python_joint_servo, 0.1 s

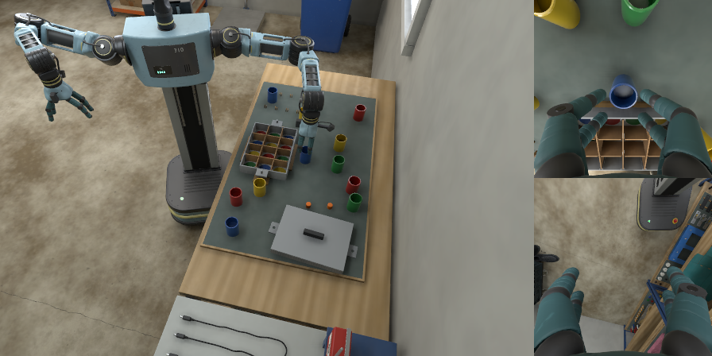R joints 48 112 -28 132 -64 96 119, 297 -369 232, 0 0 -100, 0 100 0, 112, tips 19 -66 131, 19 66 131, -19 66 131, -19 -66 131. L joints 62 82 -60 91 -93 92 -12, 439 484 101, 0 -1 -100, 93 -35 0, 43, tips 19 30 131, 19 -30 131, -19 -30 132, -19 30 131. Torso joints 692. Base. Camera 1359 204 1135, -60 8 -80, 13 99 1
right.servo_j([0.845, 1.950, -0.494, 2.301, -1.125, 1.679, 2.084])
right.gripper.move(0.112)
right.move_thumb(0.019, -0.066, 0.131)
right.move_index(0.019, 0.066, 0.131)
right.move_middle(-0.019, 0.066, 0.131)
right.move_ring(-0.019, -0.066, 0.131)
left.servo_j([1.084, 1.426, -1.051, 1.596, -1.627, 1.609, -0.212])
left.gripper.move(0.043)
left.move_thumb(0.019, 0.030, 0.131)
left.move_index(0.019, -0.030, 0.131)
left.move_middle(-0.019, -0.030, 0.132)
left.move_ring(-0.019, 0.030, 0.131)
torso.move(0.692)
base.move(0.000, 0.000, 0.000)

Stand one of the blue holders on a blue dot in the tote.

left.servo_j([1.082, 1.426, -1.052, 1.588, -1.638, 1.603, -0.220])
left.gripper.move(0.044)
left.move_index(0.019, -0.030, 0.132)
left.move_middle(-0.019, -0.030, 0.131)
